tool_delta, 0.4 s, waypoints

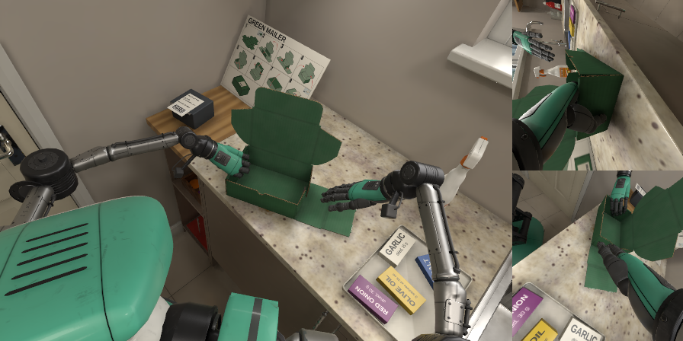R 298 670 424, 16 98 -14, -75 21 63, 30, tips 56 104 74, 27 144 96, 4 154 101, -18 145 97, -39 120 89. L -14 763 660, 36 76 54, -80 -5 60, 3, tips 18 -37 124, 25 -57 126, 4 -53 124, -12 -50 121, -27 -52 109. Base. Camera 1708, 4 76 65, 100 -5 0

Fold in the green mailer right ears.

R512424558476502516500t500500500i500500500m500500500r500500500l499503496 L504502502507498496497t501469484i495519491m501506497r500503499l500500500 B500500500
